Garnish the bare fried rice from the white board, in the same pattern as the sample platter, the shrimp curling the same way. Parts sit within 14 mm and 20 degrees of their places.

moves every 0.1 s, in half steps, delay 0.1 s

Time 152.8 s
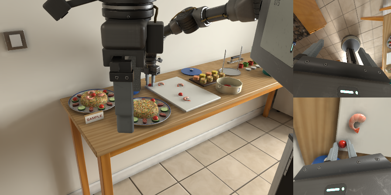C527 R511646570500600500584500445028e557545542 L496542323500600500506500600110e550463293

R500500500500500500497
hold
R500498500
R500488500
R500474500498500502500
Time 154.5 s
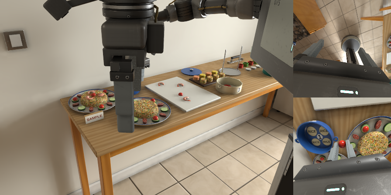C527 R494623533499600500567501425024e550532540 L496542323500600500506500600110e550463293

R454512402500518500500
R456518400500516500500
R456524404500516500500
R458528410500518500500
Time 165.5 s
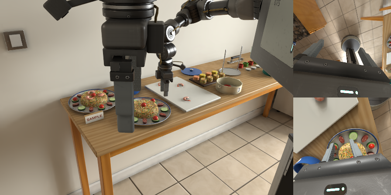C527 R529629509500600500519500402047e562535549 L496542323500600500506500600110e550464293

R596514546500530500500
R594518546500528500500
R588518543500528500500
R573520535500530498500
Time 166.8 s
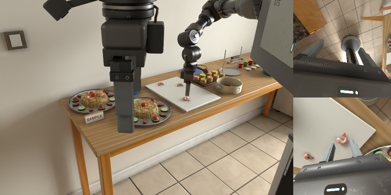C527 R560637524500600501477501403047e593535563 L496542323500600500506500600110e550464293

R504542504
R500536500500498500497
R500524500500500500496
R500512500
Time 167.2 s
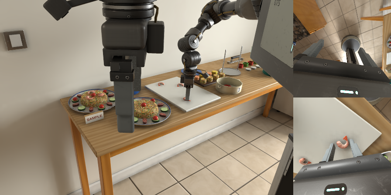C527 R561645524500600500479500402045e592538563 L496542323500600500506500600110e550464293

R500504500500500500497
hold
R500500500500500500497
hold
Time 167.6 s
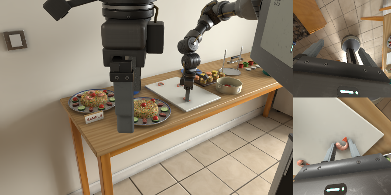C527 R561646524500600500479500402040e592539562 L496542322500600500506500600110e550464293

hold
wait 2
R500490500500500502500
R500478500500500502497
R494464496500494500508
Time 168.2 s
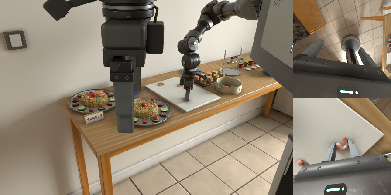C527 R561646524500600500479500402038e592539562 L496542323500600500506500600110e550464293

R484456489500484500500
R461456476500472500500
R441462464500464500500
R426468457500460500500e425498473
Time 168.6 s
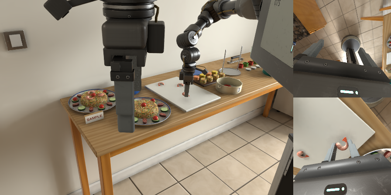C527 R557638522499600500489500401037e591536563 L496542323500600500506500600110e550464293

R422476455500460500500
R424482455502460500500
R424484453502460500500
R424486455500462500500
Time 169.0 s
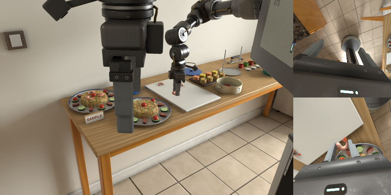C527 R541632513499600500518500402037e575536556 L496543323500600500506500600110e550463293

R422488455500462500500
R422492455500460500500
R422492453500460502500
R422494453500460502500e434494445
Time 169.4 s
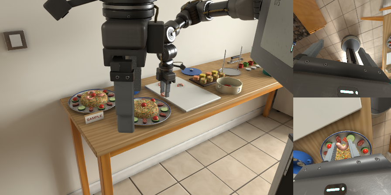C527 R525630504500600500545500411037e560537547 L496542323500600500506500600110e550463293

R424496455502460502500e436494441
R424498455500460500500e439494438
R426500457500462500500
R438504462500462500500
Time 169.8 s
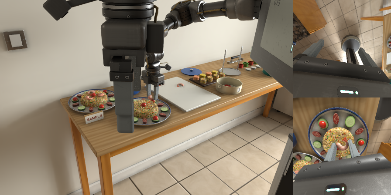C527 R509629494500600500569500427037e547536535 L496542323500600500506500600110e550463293

R451508470500462502500
R467508481500468502500
R482508491500476500500
R492506496500488500500
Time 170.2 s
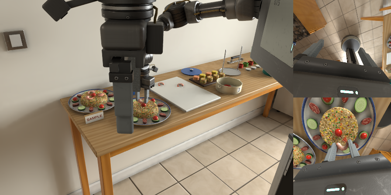C527 R498630488500600500585500448037e539536525 L496543322500600500506500600110e550463293

hold
hold
hold
R502514500
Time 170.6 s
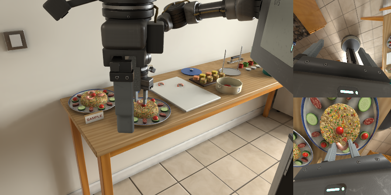C527 R497631487500600500588500452037e538536524 L496542323500600500506500600110e550463293

R502530502
R502536502
R500532500
R500522500
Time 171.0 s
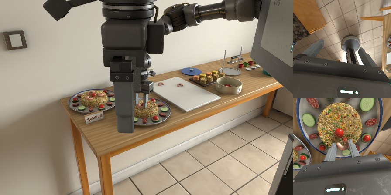C527 R497637488500600500588500452037e538539523 L496542323500600500506500600110e550463293

R502510500500500500510
R502502500500500500507
hold
hold
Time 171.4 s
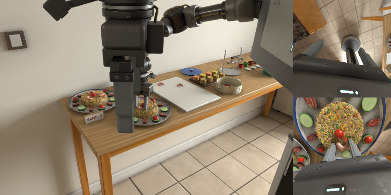C527 R497639488500600500588500452044e539541522 L496542322500600500506500600110e550463293

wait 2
R498488498500498500500
R500476500
R508464512502498500500
R523458531502498500503
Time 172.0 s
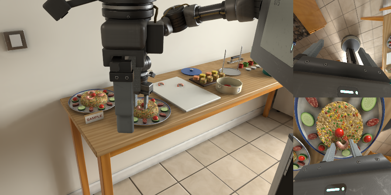C527 R497637487500600500588500453044e538540523 L496542323500600500506500600110e550463293

R540464556500496500500e536470561
R555476576498494500500e553472576
R561488586500494500500
R566494589500494500500
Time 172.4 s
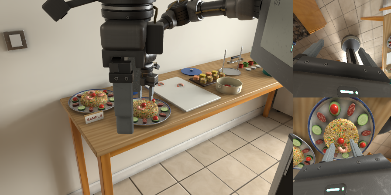C527 R505630497500600500590500456047e545534534 L496543322500600500506500600110e550463293

R566498587500494500500
R563500586500494500500
R563502586500494498500
R564504588500492498500
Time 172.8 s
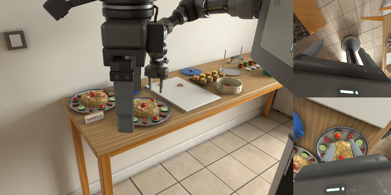C527 R518629516499600500591501459047e561532549 L496542323500600500506500600110e550463293

R564506588500494500500
R566506589500494500500
R564508588500494500500
R563510586500494500500
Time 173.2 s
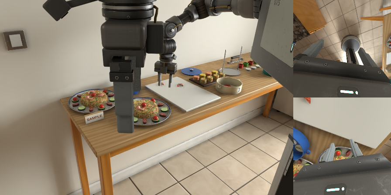C527 R531630534500600500593500464047e578530559 L496542323500600500506500600110e550463293

R563510586500494500500
R561510586500494500500
R561514586500494500500
R559516582500494500500
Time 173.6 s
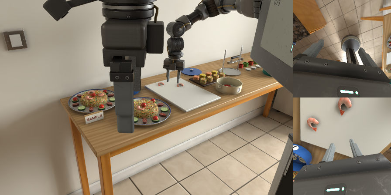C527 R545632552500600500595500468047e594529564 L496542323500600500506500600110e550463293

R551516570502494500500
R540514554502494500500
R527514537500494500500
R515512521500496500500
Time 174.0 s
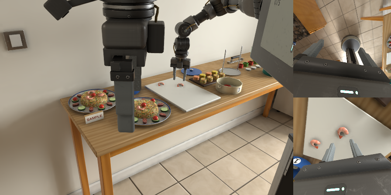C527 R555636566500600500596500472047e603528566 L496542323500600500506500600110e550463293

R506508510
hold
R500500500
hold
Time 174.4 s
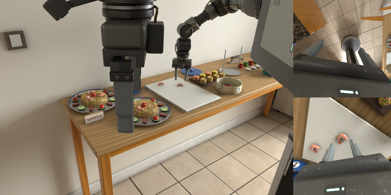C527 R558637569500600500597500474047e604528567 L496542323500600500506500600110e550463293

hold
R502516502500504500500
R502534504500508500500
R502542504500508500500e478510495
R500536502500504500497
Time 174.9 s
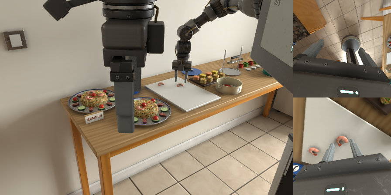C527 R558642570500600500596500471047e603529566 L496542322500600500506500600110e550463293

R498522500500500502496
R500512498
R502504498500500500500
R500500500500500500497
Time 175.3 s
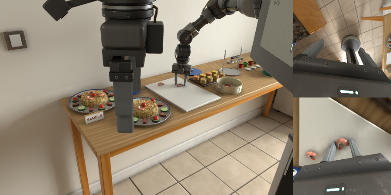C527 R558646570500600500595500470043e600531565 L496542323500600500506500600110e550463293

hold
R500500500500500500497
hold
hold
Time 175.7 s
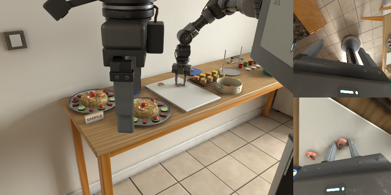C527 R558646570500600500595500470038e600531565 L496542323500600500506500600110e550463293

hold
R500490500500500500497
R500476498500502500496
R494462488500508500508
R483454473500516500500
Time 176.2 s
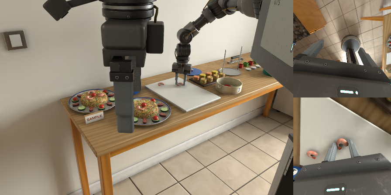C527 R558644570500600500595500470037e601530566 L496542323500600500506500600110e550463293

R468456447500526498500
R453462426500534498500
R445472414500538498500
R442478412500538500500
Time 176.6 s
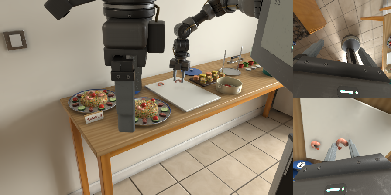C527 R552635560500600500589500454037e599528566 L496542323500600500506500600110e550463293

R442484410500538500500
R442486410498538500500e431506479
R444488410498538500500e425508473
R442490410500538500500e425510469
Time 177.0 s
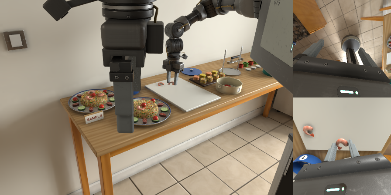C527 R540632542500600500573500432037e587530562 L496542323500600500506500600110e550463293

R442492408500538500500e422514463
R442494408500538500500e422510459
R444494410500538500500e422512453
R442496410500538500500e422514447
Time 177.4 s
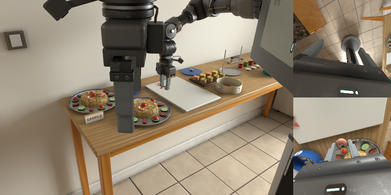C527 R528630523500600500552500415037e571532555 L496542323500600500506500600110e550463293

R444500412500538500500e426514443
R447502414500538500500
R455504426500540500500
R464508441498538500500
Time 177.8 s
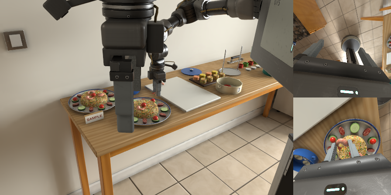C527 R516629505500600500527500404037e555535543 L496542323500600500506500600110e550463293

R476510461498530500500
R485510477500522502500
R494506492500512502500
hold
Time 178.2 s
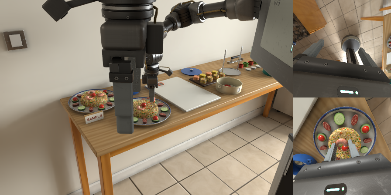C527 R510631496500600500505500400037e548538536 L496543322500600500506500600110e550463293

hold
R502500500
hold
R502508500
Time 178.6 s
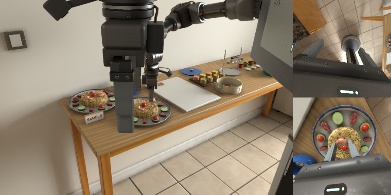C527 R510632495500600500503500400037e548538536 L496542323500600500506500600110e550463293

R502520500502500498500
R502530500
R500532500
R502526500
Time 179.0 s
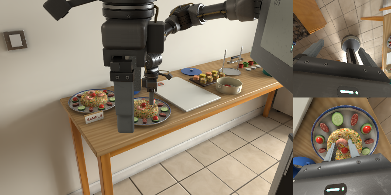C527 R510636495501600501503501400037e548541534 L496542323500600500506500600110e550463293

R502514500
R500506500500500500510
R500502500500500500507
hold
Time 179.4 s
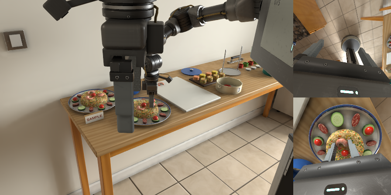C527 R510639495501600501503501400044e548543534 L496542323500600500506500600110e550463293

hold
hold
hold
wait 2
R500490500
